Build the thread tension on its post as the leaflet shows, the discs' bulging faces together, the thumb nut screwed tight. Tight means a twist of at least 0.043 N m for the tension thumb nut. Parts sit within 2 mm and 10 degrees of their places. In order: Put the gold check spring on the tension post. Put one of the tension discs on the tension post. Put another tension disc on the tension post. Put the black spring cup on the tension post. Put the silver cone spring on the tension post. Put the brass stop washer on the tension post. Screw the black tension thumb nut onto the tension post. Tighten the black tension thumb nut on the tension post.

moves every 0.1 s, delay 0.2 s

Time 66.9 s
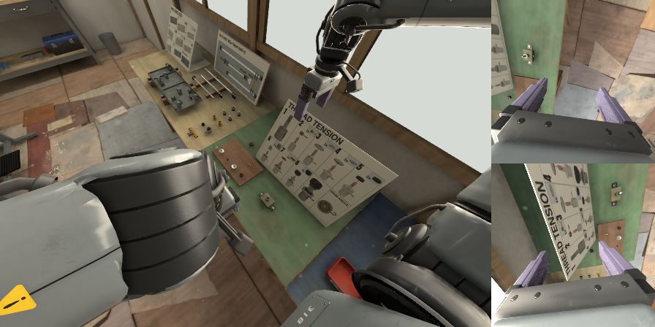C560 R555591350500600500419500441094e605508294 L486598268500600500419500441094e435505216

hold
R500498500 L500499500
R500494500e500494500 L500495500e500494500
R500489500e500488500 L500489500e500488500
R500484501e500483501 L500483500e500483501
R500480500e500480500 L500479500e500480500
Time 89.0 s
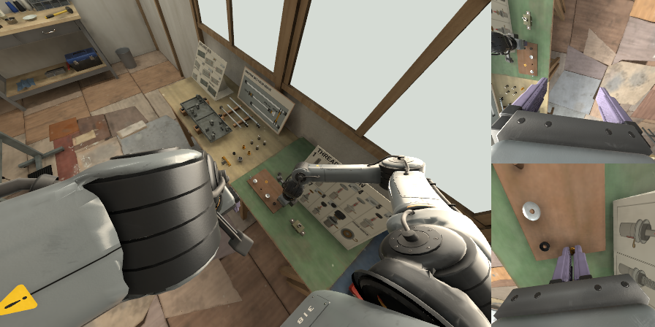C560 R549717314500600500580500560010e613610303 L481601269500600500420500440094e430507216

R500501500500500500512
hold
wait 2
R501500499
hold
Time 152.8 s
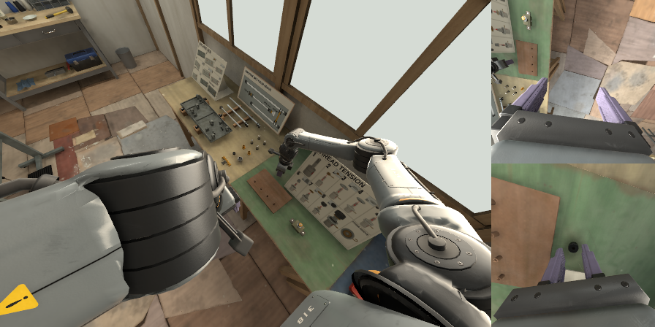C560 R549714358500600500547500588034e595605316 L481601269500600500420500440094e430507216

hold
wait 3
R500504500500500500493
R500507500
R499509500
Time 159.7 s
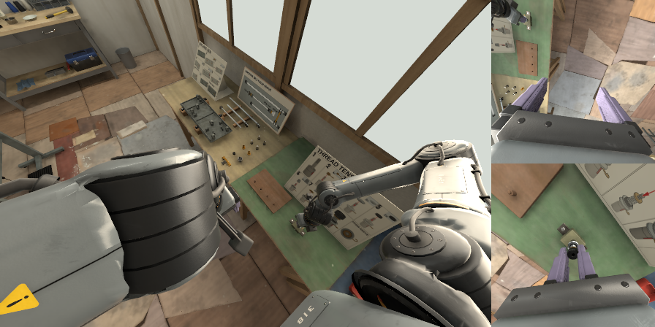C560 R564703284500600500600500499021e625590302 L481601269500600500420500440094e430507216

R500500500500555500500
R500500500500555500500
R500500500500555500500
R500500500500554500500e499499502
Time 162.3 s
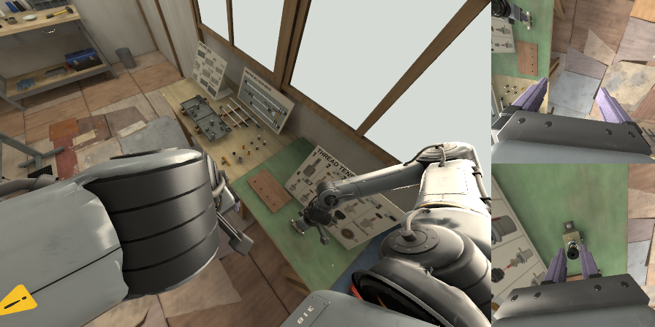C560 R564703284500600500423500436028e626591301 L481601269500600500420500440094e430507216

R500500500500445500500
R500500500500445500500
R500500500500445500500
R500500500500445500500
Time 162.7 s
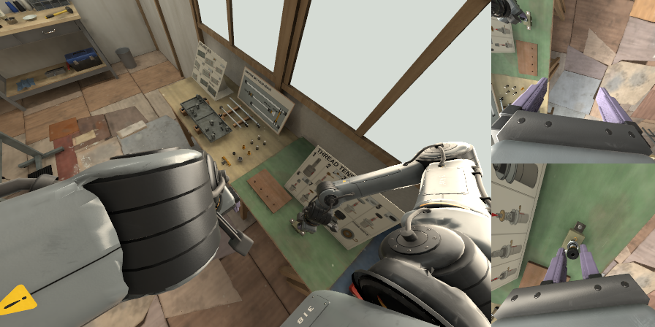C560 R564703284500600500494500400028e626591301 L481601269500600500420500440094e430507216

R500500500501445500500e498497503
R500500500501445500500
R500500501500445500500
R500500500499445500500
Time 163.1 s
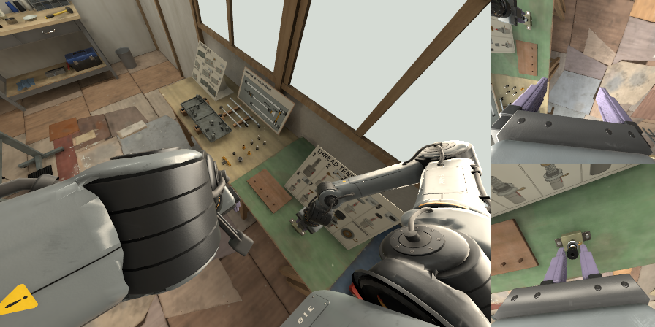C560 R564703284500600501563500422028e625591302 L481601269500600500420500440094e430507216

R500500500500445500500
R500500500500445500500
R500500500500445500500
R500500500500445500500
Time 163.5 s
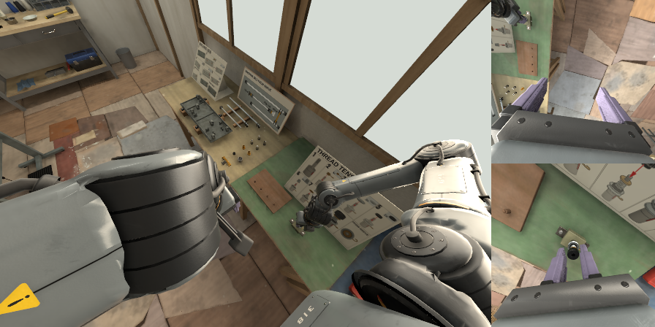C560 R564703284500600500600500505028e625591302 L481601269500600500420500440094e430507216

R500500500500446500500
R500500500500445501500
R500500500500445501500
R500500500500445500500
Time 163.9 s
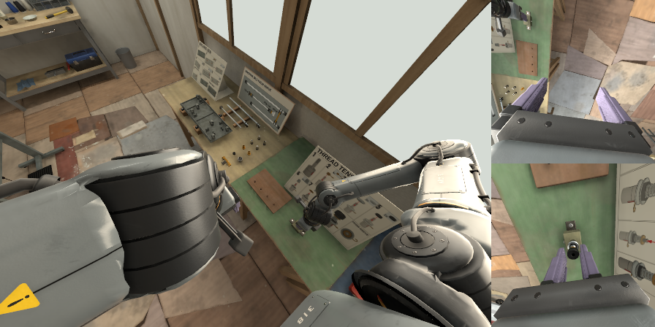C560 R564703284500600500563500577028e625590302 L481601269500600500420500440094e430507216

R500500500500445500500
R500500500500445500500
R500500500500445500500
R500500500500451500500
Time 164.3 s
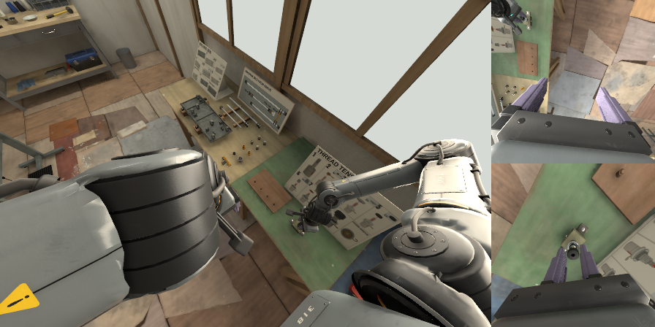C560 R564703284500600500485500599028e625590302 L481601269500600500420500440094e430507216

R500500500500462500500
R500500500500477500500
R500500500500490500500
hold
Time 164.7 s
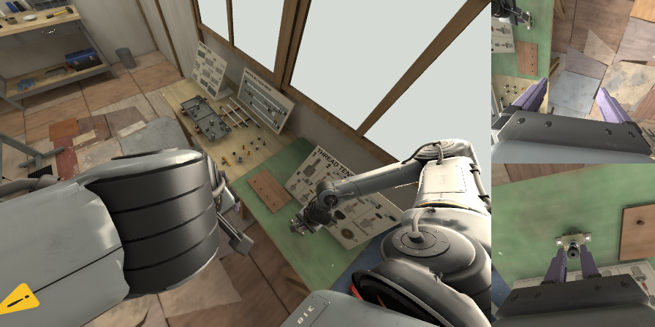C560 R564703284500600500433500575028e625590302 L481601269500600500420500440094e430507216

hold
R500500500500501500488
hold
R500500500500500500500
hold
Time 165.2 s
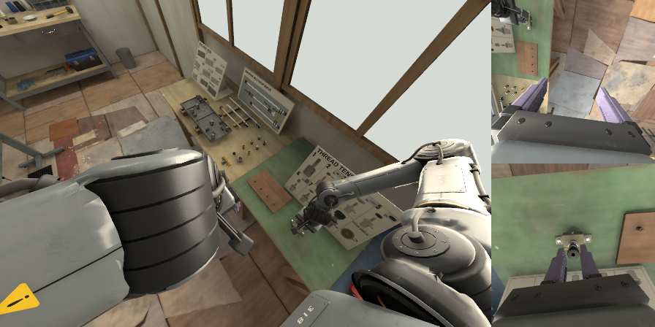C560 R564703284500600500432500573028e625590302 L481601269500600500420500440094e430507216

hold
hold
R500500500500506500500
R500500500500517500500
R500500500500531500500e499498502
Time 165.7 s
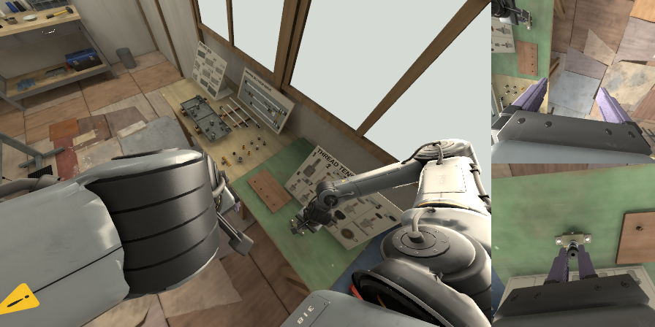C560 R564703284500600500432500573021e625590302 L481601269500600500420500440094e430507216

R500500500500545500500
R500500500500553500500
R500500500500554500500
R500500500500555500500
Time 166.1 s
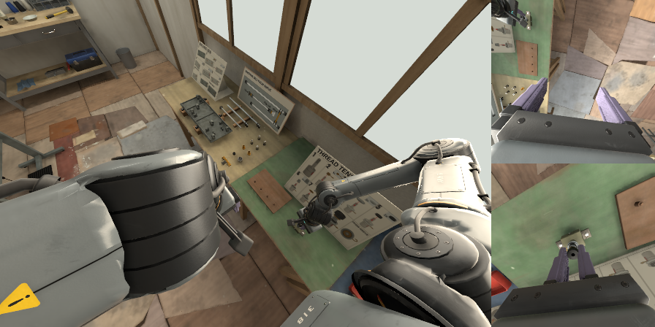C560 R564703284500600500471500596021e624590303 L481601269500600500420500440094e430507216

R500500500500555500500
R500500500500555500500
R500500500500555500500
R500500500500555500500
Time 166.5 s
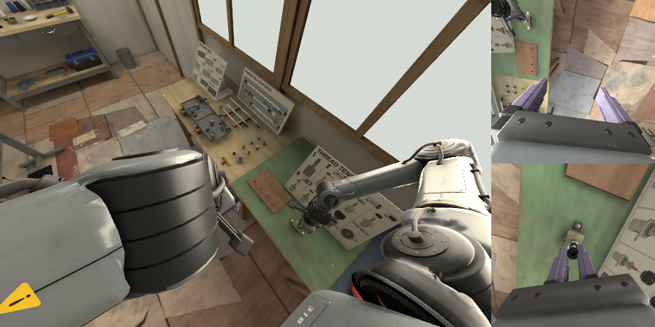C560 R564703284500600500560500580021e625590302 L481601269500600500420500440094e430507216

R500500500500555500500
R500500500500555500500
R500500500500555500500
R500500500500555500500
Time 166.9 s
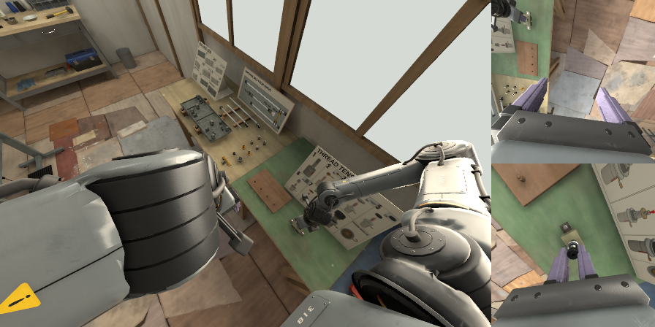C560 R564704284499600500600501509021e625591301 L481601269500600500420500440094e430507216

R500500500500555500500
R500500500500555500500e498500502
R500500500500555500500
R500500500500555500500
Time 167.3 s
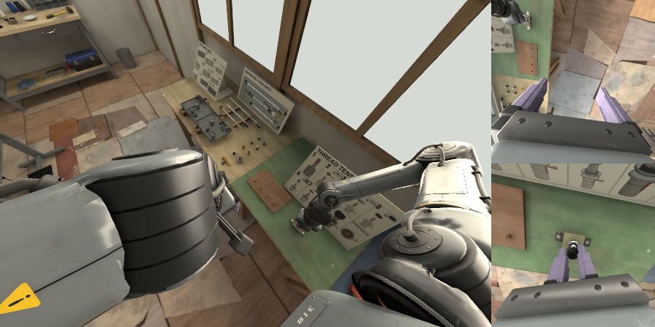C560 R564704284500600500580501440021e626591301 L481601269500600500420500440094e430507216

R500500500500555500500
R500500500500555500500
R500500500500555500500
R500500500500555500500
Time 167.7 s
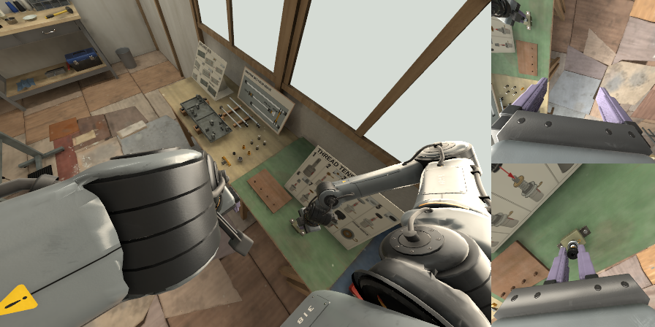C560 R564703284500600501509501400021e625591301 L481601269500600500420500440094e430507216

R500500500500555500500
R500500500500549500500
R500500500500538500500
R500500500500524500500
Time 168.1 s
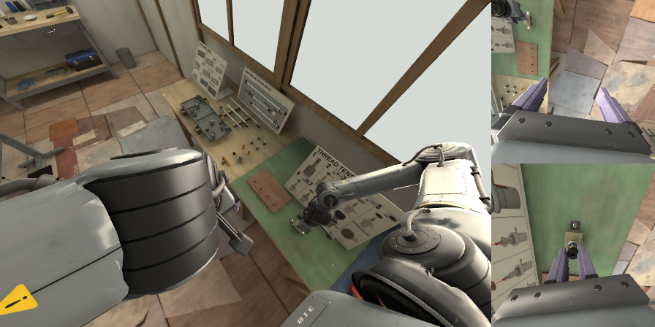C560 R564703284500600500432500426021e626592301 L481601269500600500420500440094e430507216

R500500500500510500500
hold
hold
R500500500500500500510
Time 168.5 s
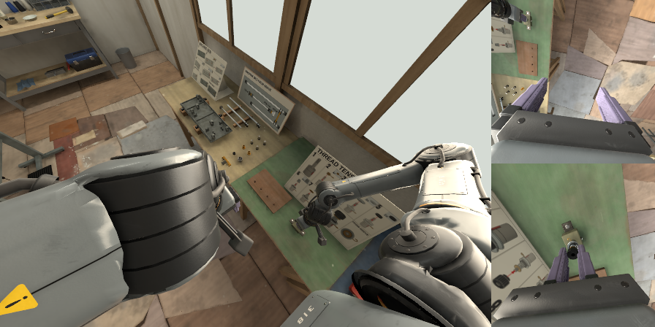C560 R564703284500600500409500458021e626592301 L481601269500600500420500440094e430507216

R500500500500500500507
hold
hold
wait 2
R500500500500498500500
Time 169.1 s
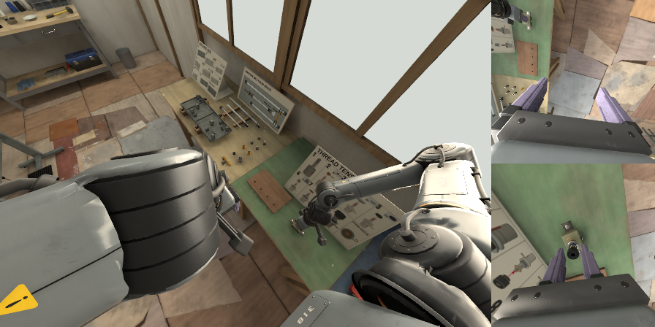C560 R564703284500600500409500458031e626592301 L481601269500600500420500440094e430507216

R500500500500488500500
R500500500500476500500
R500500500500462500500
R500500500500451500500
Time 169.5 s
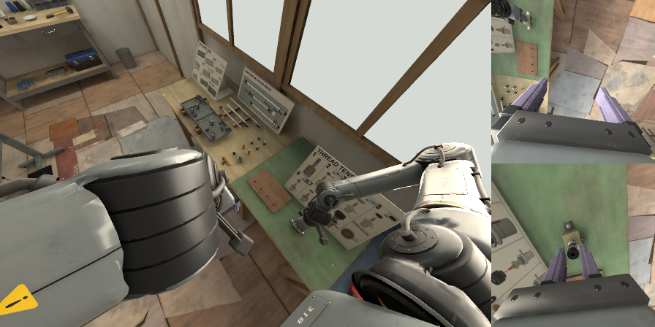C560 R564703284500600500419500442028e626592301 L481601269500600500420500440094e430507216

R500500500500446500500
R500500500500445500500
R500500500500445500500e498497503
R500500500500445500500
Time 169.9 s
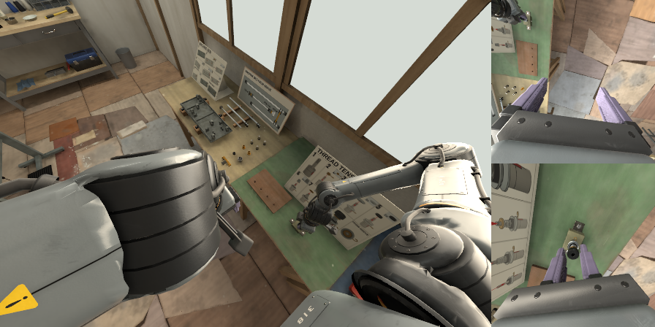C560 R564703284500600500484500401028e626591301 L481601269500600500420500440094e430507216

R500500501500445500500
R501500499500445500500
R500500499500445500500
R500500500500445500500
